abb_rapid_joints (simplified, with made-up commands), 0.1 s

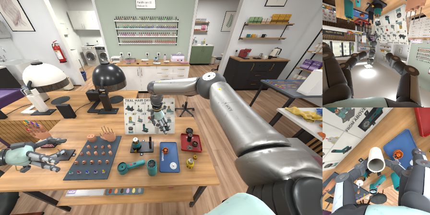R joints 102 24 -121 69 -70 20 -76, 644 -230 165, -1 -1 -100, -85 -52 1, 31, tips 0 -26 144, 23 84 143, 0 24 146, -23 83 143. L joints 81 71 -92 88 -31 55 -38, 583 266 294, 17 -93 -34, 98 17 0, 44, tips 0 31 145, 23 -101 131, 0 -30 147, -23 -101 131. Torso joints 767. Base. Head -24 36. Camera 136 -34 729, 74 -32 -59, -40 -92 0
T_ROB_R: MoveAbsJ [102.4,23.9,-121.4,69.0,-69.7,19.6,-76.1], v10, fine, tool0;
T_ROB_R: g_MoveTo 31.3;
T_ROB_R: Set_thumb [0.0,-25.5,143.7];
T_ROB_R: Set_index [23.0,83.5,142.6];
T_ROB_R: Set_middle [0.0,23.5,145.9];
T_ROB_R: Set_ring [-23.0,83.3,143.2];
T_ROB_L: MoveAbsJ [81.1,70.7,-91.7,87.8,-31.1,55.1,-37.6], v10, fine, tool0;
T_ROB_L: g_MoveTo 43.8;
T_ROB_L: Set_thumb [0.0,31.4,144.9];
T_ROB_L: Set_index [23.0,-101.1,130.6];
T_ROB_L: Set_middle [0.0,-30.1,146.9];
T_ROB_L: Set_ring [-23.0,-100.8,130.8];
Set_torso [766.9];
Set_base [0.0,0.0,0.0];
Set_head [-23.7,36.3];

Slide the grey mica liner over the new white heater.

T_ROB_R: MoveAbsJ [104.0,20.3,-118.1,68.5,-73.6,20.5,-68.2], v300, fine, tool0;
T_ROB_R: g_MoveTo 16.5;
T_ROB_R: Set_thumb [0.0,6.6,129.6];
T_ROB_R: Set_index [23.0,80.3,144.1];
T_ROB_R: Set_middle [0.0,-22.5,118.9];
T_ROB_R: Set_ring [-23.0,82.3,143.2];
T_ROB_L: g_MoveTo 44.2;
T_ROB_L: Set_thumb [0.0,31.4,145.0];
T_ROB_L: Set_index [23.0,-103.3,128.4];
T_ROB_L: Set_middle [0.0,-30.0,147.0];
T_ROB_L: Set_ring [-23.0,-103.1,128.6];
Set_base [-0.1,-0.1,0.0];
Set_head [-23.5,36.3];
